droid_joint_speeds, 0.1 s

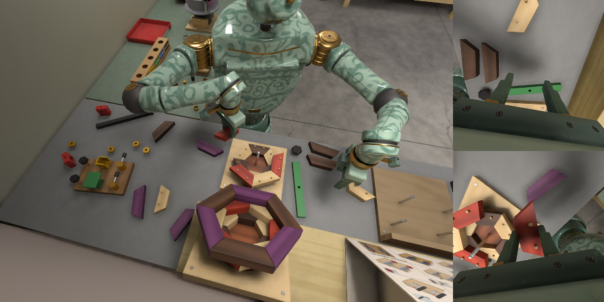R joints 109 39 -77 128 148 -126 10, 393 -135 146, -1 0 -100, -82 -57 1, 36. L joints 97 35 -65 84 137 -141 -13, 588 219 134, 0 -1 -100, 91 -42 1, 55. Torso joints 210. Base. Camera 852 -160 790, -50 2 -87, 4 100 -1

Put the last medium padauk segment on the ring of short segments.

[0.14, -0.59, -0.26, -0.39, -0.24, 0.24, 0.71, 1.00, -0.32, 0.41, 0.25, -0.12, -0.41, 0.23, -1.45, 0.50, 0.006, 0.000, 0.000, 0.00]
